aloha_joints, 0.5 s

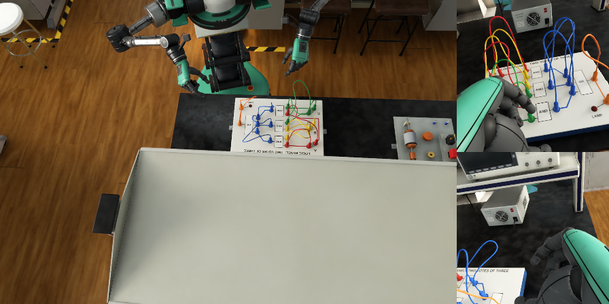R joints 103 64 -65 119 67 -65 101, 580 -140 288, 32 66 -67, 90 -43 1, 30, tips 15 16 125, 15 78 125, 6 43 74, -10 40 66, -22 39 60. L joints 102 78 -68 117 95 -65 45, 512 217 216, -5 -43 -90, -100 7 2, 29, tips 15 -16 124, 15 -77 126, 6 -43 74, -10 -40 66, -22 -39 59. Torso joints 162. Base. Camera 1359 -93 1396, -40 0 -92, 18 98 -8
[1.784, 1.366, -1.194, 2.047, 1.660, -1.137, 0.794, 0.30, 0.015, -0.016, 0.124, 0.015, -0.077, 0.126, 0.006, -0.043, 0.074, -0.010, -0.040, 0.066, -0.022, -0.039, 0.059, 1.798, 1.119, -1.140, 2.071, 1.165, -1.129, 1.755, 0.31, 0.015, 0.016, 0.125, 0.015, 0.078, 0.125, 0.006, 0.043, 0.074, -0.010, 0.040, 0.066, -0.022, 0.039, 0.060, 0.162, 0.000, 0.000, 0.000]

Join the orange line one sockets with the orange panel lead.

[1.709, 1.364, -1.152, 1.606, 1.833, -1.189, 0.312, 0.31, 0.015, -0.015, 0.124, 0.015, -0.077, 0.126, 0.006, -0.043, 0.074, -0.010, -0.041, 0.065, -0.022, -0.040, 0.059, 1.756, 1.420, -1.094, 2.244, 1.311, -1.039, 1.667, 0.31, 0.015, 0.016, 0.124, 0.015, 0.078, 0.125, 0.006, 0.043, 0.074, -0.010, 0.041, 0.066, -0.022, 0.039, 0.060, 0.163, 0.000, 0.000, 0.000]
